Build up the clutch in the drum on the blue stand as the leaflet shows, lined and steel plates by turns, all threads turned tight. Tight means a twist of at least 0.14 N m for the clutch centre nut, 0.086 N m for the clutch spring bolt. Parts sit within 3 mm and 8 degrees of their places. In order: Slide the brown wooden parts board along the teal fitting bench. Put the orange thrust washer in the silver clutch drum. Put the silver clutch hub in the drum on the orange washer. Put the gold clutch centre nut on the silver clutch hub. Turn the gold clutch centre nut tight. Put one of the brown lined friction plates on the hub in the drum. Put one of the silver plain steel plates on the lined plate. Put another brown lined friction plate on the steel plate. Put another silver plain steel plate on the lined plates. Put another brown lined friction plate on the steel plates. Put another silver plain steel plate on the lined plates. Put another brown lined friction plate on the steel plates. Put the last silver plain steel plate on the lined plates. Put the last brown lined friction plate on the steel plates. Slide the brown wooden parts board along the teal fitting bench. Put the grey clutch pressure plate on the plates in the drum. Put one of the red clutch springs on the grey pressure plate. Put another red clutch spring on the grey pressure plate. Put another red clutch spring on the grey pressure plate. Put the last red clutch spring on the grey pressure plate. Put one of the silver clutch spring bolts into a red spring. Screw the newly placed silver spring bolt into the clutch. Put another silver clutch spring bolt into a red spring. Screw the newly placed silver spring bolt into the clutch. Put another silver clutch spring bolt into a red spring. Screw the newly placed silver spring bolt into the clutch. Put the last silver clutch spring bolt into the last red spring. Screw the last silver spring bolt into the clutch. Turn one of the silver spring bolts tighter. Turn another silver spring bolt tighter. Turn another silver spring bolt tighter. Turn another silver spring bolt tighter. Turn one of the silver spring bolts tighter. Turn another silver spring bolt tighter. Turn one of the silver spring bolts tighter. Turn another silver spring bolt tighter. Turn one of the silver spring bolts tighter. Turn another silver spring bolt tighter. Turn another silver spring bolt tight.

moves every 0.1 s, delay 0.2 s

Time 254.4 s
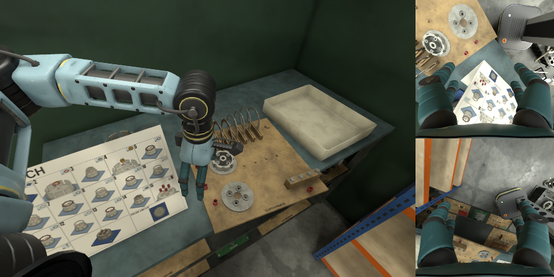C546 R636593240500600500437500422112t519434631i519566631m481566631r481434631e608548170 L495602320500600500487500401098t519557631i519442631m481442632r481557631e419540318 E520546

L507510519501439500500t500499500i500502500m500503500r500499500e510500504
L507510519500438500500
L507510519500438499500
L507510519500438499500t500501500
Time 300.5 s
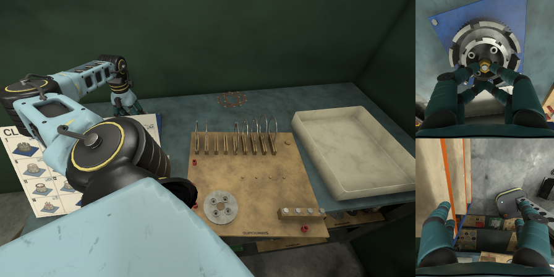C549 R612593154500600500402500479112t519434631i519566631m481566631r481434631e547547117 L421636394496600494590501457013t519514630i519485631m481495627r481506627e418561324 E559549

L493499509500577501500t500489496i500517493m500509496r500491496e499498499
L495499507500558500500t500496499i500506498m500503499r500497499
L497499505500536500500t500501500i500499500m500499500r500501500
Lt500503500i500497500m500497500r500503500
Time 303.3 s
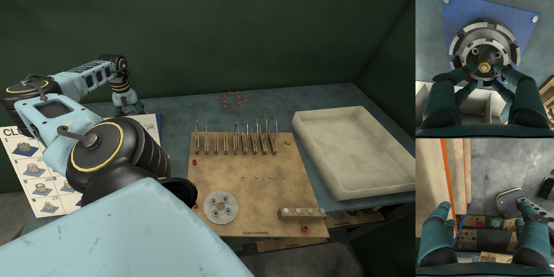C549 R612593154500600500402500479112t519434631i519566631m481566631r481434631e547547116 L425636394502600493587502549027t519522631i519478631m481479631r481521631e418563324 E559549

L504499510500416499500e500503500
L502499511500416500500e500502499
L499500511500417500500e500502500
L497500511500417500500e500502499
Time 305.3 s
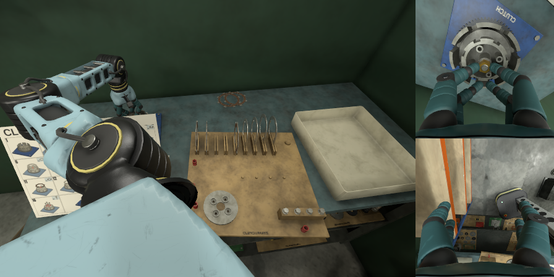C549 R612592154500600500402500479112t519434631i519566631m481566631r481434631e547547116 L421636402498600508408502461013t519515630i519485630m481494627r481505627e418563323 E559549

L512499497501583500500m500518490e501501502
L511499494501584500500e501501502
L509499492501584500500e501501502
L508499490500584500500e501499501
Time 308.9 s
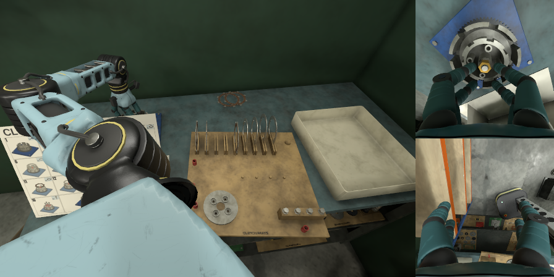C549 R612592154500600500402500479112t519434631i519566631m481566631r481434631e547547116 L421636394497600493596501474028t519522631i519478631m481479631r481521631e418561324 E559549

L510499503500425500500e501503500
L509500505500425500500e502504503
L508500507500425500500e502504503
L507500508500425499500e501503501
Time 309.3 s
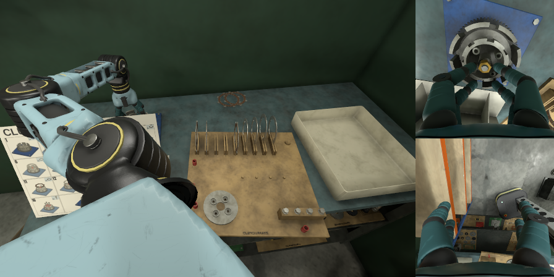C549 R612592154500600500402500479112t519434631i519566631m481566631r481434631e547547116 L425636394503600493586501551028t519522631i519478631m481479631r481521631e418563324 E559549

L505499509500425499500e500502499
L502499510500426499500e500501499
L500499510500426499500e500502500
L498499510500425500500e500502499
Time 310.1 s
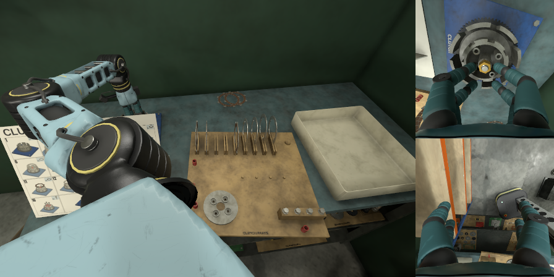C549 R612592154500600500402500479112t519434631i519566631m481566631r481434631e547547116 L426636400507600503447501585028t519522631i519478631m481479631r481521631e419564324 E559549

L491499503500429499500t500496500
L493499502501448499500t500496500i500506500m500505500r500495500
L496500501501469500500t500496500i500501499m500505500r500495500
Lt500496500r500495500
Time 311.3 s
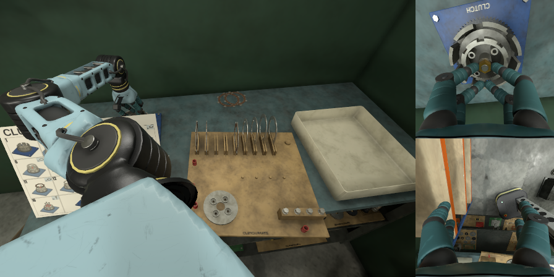C549 R612592154500600500402500479112t519434631i519566631m481566631r481434631e547547116 L423636402502600508400502505019t519518631i519483631m481493631r481507631e418564323 E559549

Lt500477488i500534479m500532476r500468476
hold
Lm500531477r500469477
hold
L501499499500503500500
L503499499500520500500
L506499498500538500500
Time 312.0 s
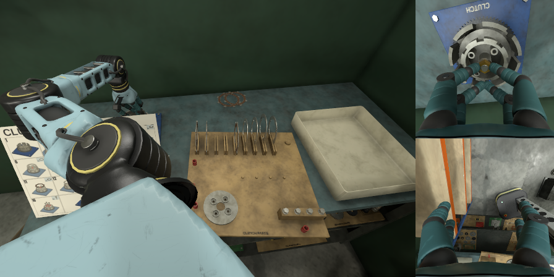C549 R612592154500600500402500479112t519434631i519566631m481566631r481434631e547547116 L423636402502600508400502505012t519514630i519485630m481495630r481505630e418564323 E559549

L508499497500554501500e501500501
L508499495500561501500e501502501
L508499494500564501500e501501500
L507499492500565500500e501501501
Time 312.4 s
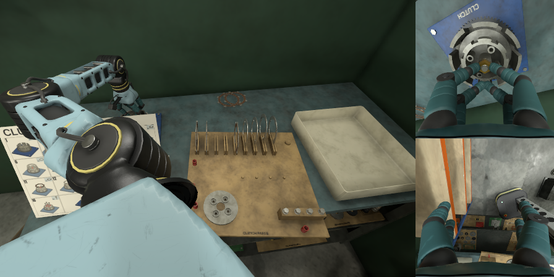C549 R612592154500600500402500479112t519434631i519566631m481566631r481434631e547547116 L424636402505600507409501542012t519514630i519486630m481495630r481505630e418564324 E559549

L506499491500566500500e501501502
L504499490500566500500e500500500
L502499490500566500500e500498500
L501499490500566500500e500497500
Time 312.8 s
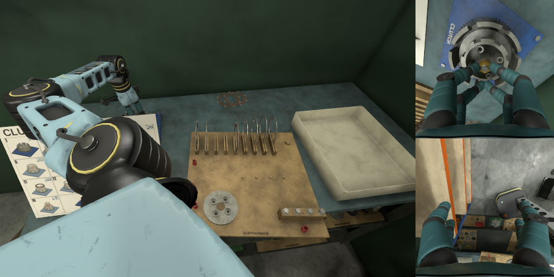C549 R612592154500600500402500479112t519434631i519566631m481566631r481434631e547547116 L427637400508600502457501590012t519514630i519486630m481495630r481505630e419564324 E559549

L499499490500566500500e500497500
L498499490500566500500e500498500
L496499491500566500500e500498500
L494499492500565501500e499497498
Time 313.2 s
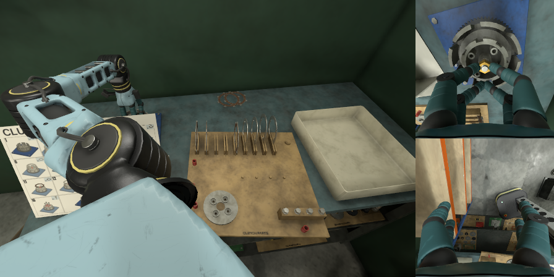C549 R612592154500600500402500479112t519434631i519566631m481566631r481434631e547547116 L427636397507600497526501597012t519514630i519486630m481495630r481505630e419563324 E559549

L493499493500565501500e499498499
L492499494500565500500e499497499
L491499495500566500500e498497498
L491499497500563500500e499497500
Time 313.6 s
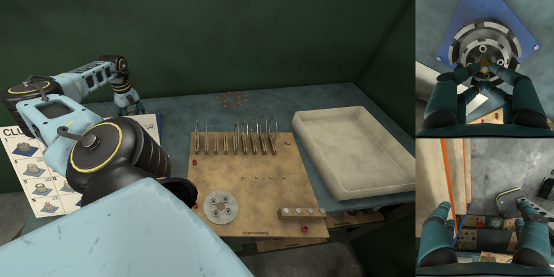C549 R612592154500600500402500479112t519434631i519566631m481566631r481434631e547547116 L425636394503600493582502557012t519514630i519486630m481495630r481505630e418562324 E559549

L493499498500547500500
hold
hold
hold
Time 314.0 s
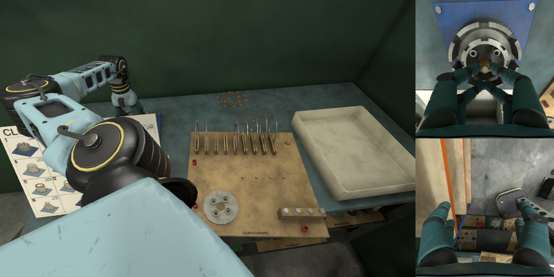C549 R612592154500600500402500479112t519434631i519566631m481566631r481434631e547547116 L423637393499600492600501500012t519514630i519486630m481495630r481505630e418562324 E559549

hold
hold
L498499500500511500500
L497499500500522500500
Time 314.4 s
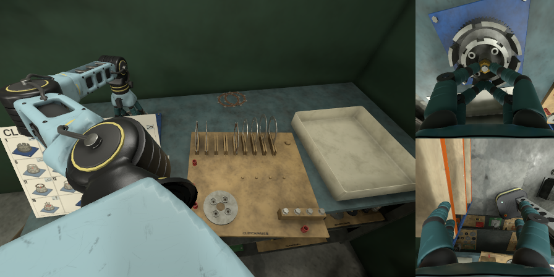C549 R612593154500600500402500479112t519434631i519566631m481566631r481434631e547547116 L422637393498600492600501494012t519514630i519486630m481495630r481505630e418562324 E559549

L496499500500531500500
L495499501501534500500e498500497
L495499501501536500500t499479490i501534479e498500498
L495499502501536500500e498501497
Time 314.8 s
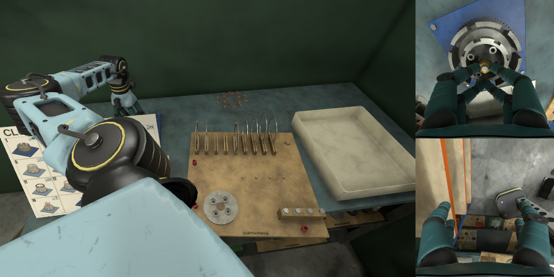C549 R612593154500600500402500479112t519434631i519566631m481566631r481434631e547547116 L421637393496600493596501472012t519514630i519486630m481495630r481505630e418561324 E559549

L496499502500536500500e499499498
L496499503500536500500e500499500
L496499503500537500500e500499501
L497499503500535500500e500499501
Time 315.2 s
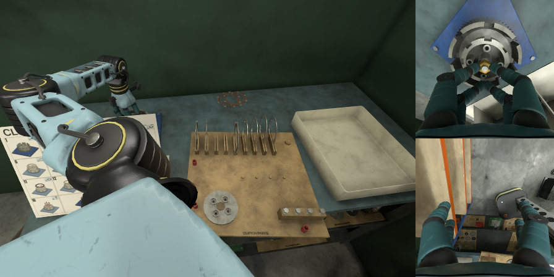C549 R612592154500600500402500479112t519434631i519566631m481566631r481434631e547547116 L420636394494600495579502438012t519514630i519486630m481495630r481505630e418561323 E559549

L498499502500526501500
hold
L500499500500507500500
L500499500
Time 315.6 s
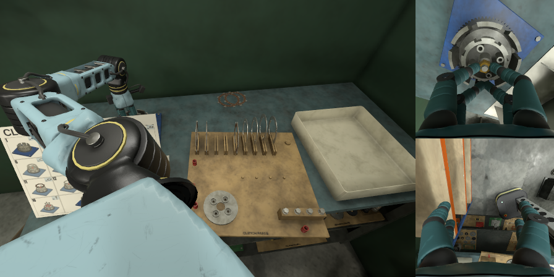C549 R612592154500600500402500479112t519434631i519566631m481566631r481434631e547547116 L419637395493600497554502416012t520514630i519485630m481495630r481505630e418561324 E559549

hold
hold
hold
L500499500500507500500
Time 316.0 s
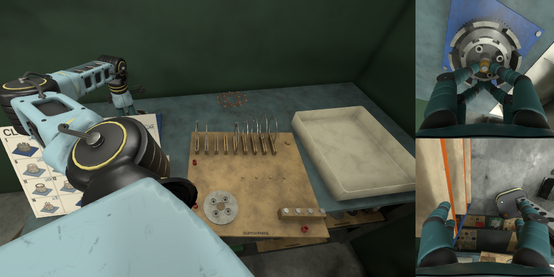C549 R612592154500600500402500479112t519434631i519566631m481566631r481434631e547547116 L419637395493600497551501414013t520514630i519485630m481495630r481505630e418561324 E559549

L499499501500513500500
L499499501500513500500
hold
hold
Li501534479
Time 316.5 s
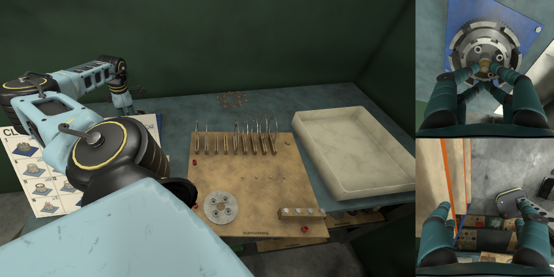C549 R612592154500600500402500479112t519434631i519566631m481566631r481434631e547547116 L419637396492600498543501410013t520514630i519485630m481495630r481505630e418560324 E559549

Li501534478
Li501534478
L500499500501502500500i501534478
L500499500501507500500i502534478
L500499501500511500500i502534478
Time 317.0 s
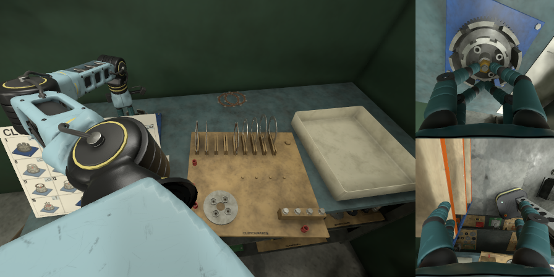C549 R612592154500600500402500479112t519434631i519566631m481566631r481434631e547547116 L418637396492600498541501409013t520514630i519485630m481495630r481505630e418560324 E559549

L500499501500511500500i502534478
Li502534478
Li502534478
Li502534478
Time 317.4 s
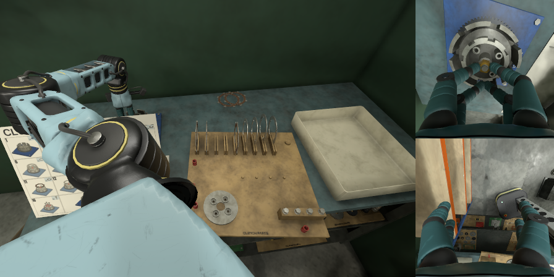C549 R612592154500600500402500479112t519434631i519566631m481566631r481434631e547547116 L418637396492600499533501405013t520514630i519485630m481495630r481505630e418560324 E559549

Li502534478
Li502534478
Lt499484493i502527485m500525484r500476484
Lt500494498i501510496m500509496r500491496
Lt500501500i500499500m500499500r500501500
Lt500503500i500497500m500497500r500503500
Lt499505500i500495500m500495500r500505500
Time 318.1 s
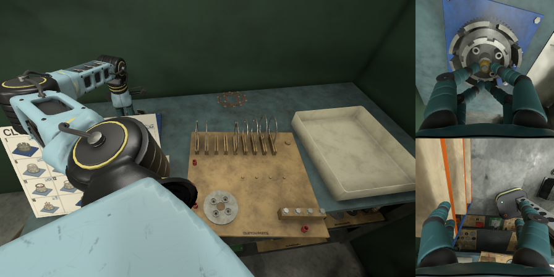C549 R612592154500600500402500479112t519434631i519566631m481566631r481434631e547547116 L418636396492600499531502405015t520515630i519484630m481494630r481506630e418560324 E559549

Lt499508500i500493500m500487500r500513500
Li500493500r500513500
Lt499501501i500498501m500490501
hold
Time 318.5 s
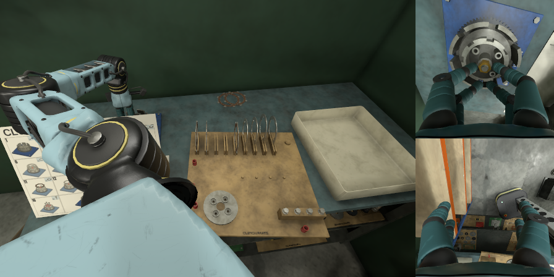C549 R612592154500600500402500479112t519434631i519566631m481566631r481434631e547547116 L418636396492600499531502405029t519523630i519478631m481484631r481515631e418560324 E559549

Li500502500m500497500
Lt500499500m500498500r500502501
Li500501500
hold
hold
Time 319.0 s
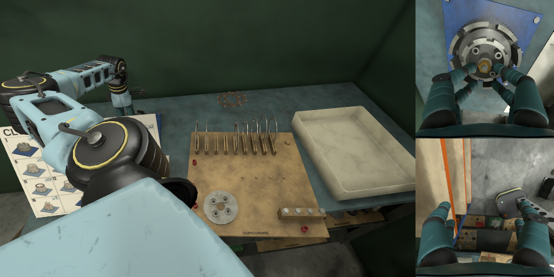C549 R612592154500600500402500479112t519434631i519566631m481566631r481434631e547547116 L418636396492600499531502405027t519521631i519478631m481479631r481522631e418560324 E559549

L502499497500478500500e500503499
L503499494500455500500
L506499492500437500500e500504499
L507500492500429500500e501504501
L509500494500426500500e502504502
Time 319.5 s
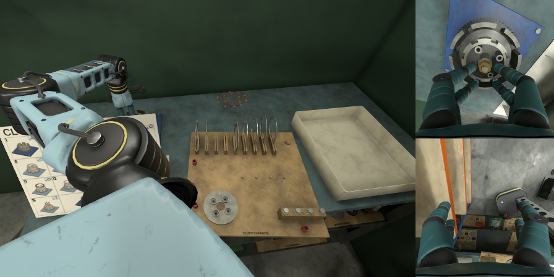C549 R612592154500600500402500479112t519434631i519566631m481566631r481434631e547547116 L419636395493600497561502421027t519521631i519478631m481479631r481522631e418560324 E559549

L510500495500425500500e501503500
L511500497500425500500e501502500
L511500499500425500500e501503500
L511499502500425499500e502505502
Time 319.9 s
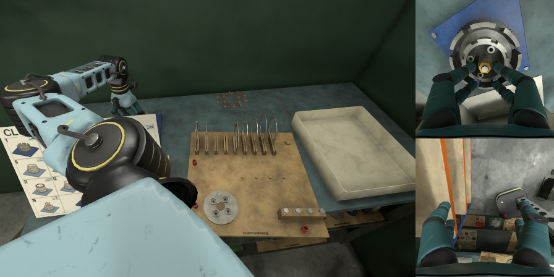C549 R612592154500600500402500479112t519434631i519566631m481566631r481434631e547547116 L423636393498600493600502498026t519521631i519478631m481479631r481522631e418562324 E559549

L510499504500425499500t500495500i500505500m500505500r500494500e502505502
L509499506500425499500e501504500
L508500507500428500500i500505500r500494500e501503501
L505500505500447500500t500495500i500505500m500505500r500494500
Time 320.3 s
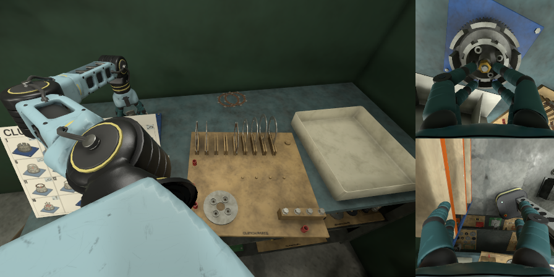C549 R612593154500600500402500479112t519434631i519566631m481566631r481434631e547547116 L425637394504600493578501563021t519518631i519481631m481481631r481519631e418563324 E559549

L503499503500468500500t500501500i500500499m500505500r500494500
Li500499500m500505500r500494500
Lm500505500r500494500
Lm500505500r500494500
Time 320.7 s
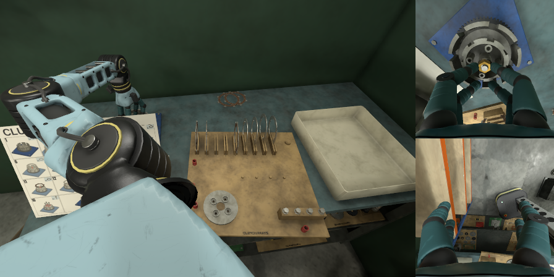C549 R612592154500600500402500479112t519434631i519566631m481566631r481434631e547547116 L427636396506600496541501591019t519517631i519482631m481487631r481512631e418563324 E559549

Lm500505500r500494500
Lm500505500r500495500
Lm500505500
Lt500495498i500508497m500506497r500492496
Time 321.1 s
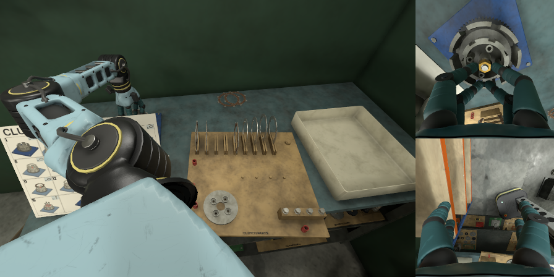C549 R612592154500600500402500479112t519434631i519566631m481566631r481434631e547547116 L427636396507600496540501592020t519518631i519482631m481492631r481506632e418563324 E559549

Lt500485495i500522491m500520489r500479488
Lt500496500i500505500m500503499r500498499
Lt500495498i500509497m500511495r500488494
Lt500486494i500523489m500524486r500476485
Lt500478488i500535478m500535475r500465474
Li500534479
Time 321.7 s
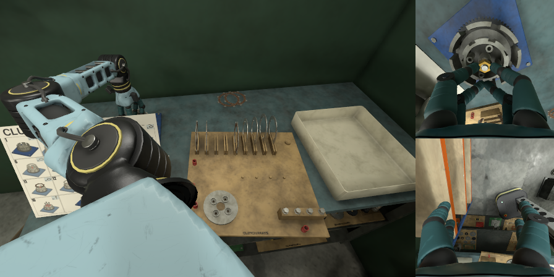C549 R612592154500600500402500479112t519434631i519566631m481566631r481434631e547547116 L427636396506600496540501592013t519514630i519485631m481494631r481504631e418563324 E559549

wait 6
L500500499500501500500
L499499498500507500500
L499499498500514500500
L498499497500519500500
L498499497500521500500
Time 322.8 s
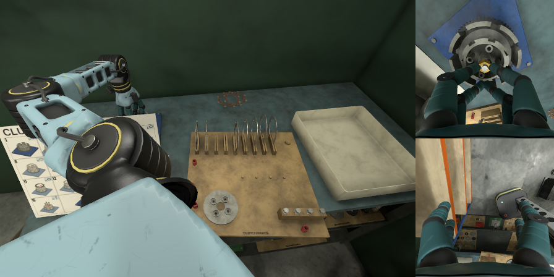C549 R612592154500600500402500479112t519434631i519566631m481566631r481434631e547547116 L427636396506600495543501590012t519514630i519486630m481494631r481504631e419563324 E559549

L499499497500516500500
hold
hold
hold
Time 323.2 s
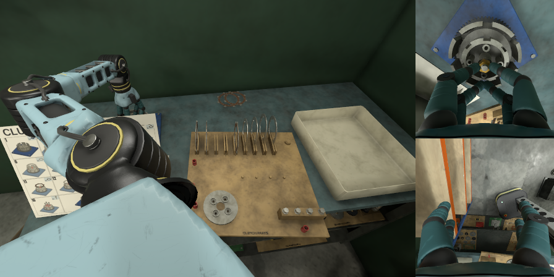C549 R612592154500600500402500479112t519434631i519566631m481566631r481434631e547547116 L426636395506600494560502580012t520514630i519485630m481494631r481504631e418562324 E559549

hold
hold
L499500499500505500500
L499500499500508500500
L499499499500508500500
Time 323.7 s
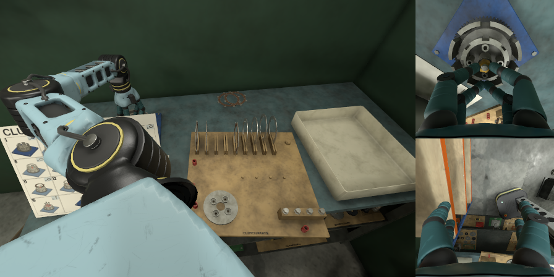C549 R612592154500600500402500479112t519434631i519566631m481566631r481434631e547547116 L426636395505600494561502579012t520514630i519485630m481494631r481504631e418562324 E559549

hold
Lt498479490i501534479
hold
Li501534479
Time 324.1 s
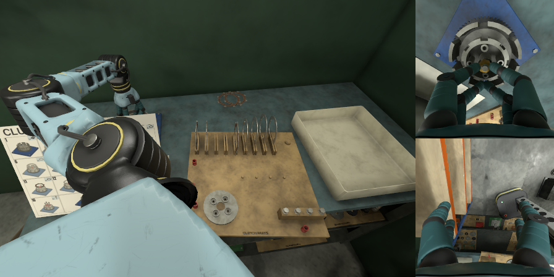C549 R612592154500600500402500479112t519434631i519566631m481566631r481434631e547547116 L426636395505600493566502575013t520514630i519485631m481494631r481504631e419562325 E559549

L500500499i501534478
Lt499484493i501527485m500527483r500473482
L500499499t499494498i500510496m500510495r500490495
Lt500501500i500499500m500499500r500501500
Lt500503500i500497500m500497500r500503500
Lt500505500i500495500m500495500r500505500
L500499499t499509501i500492500m500487500r500515500
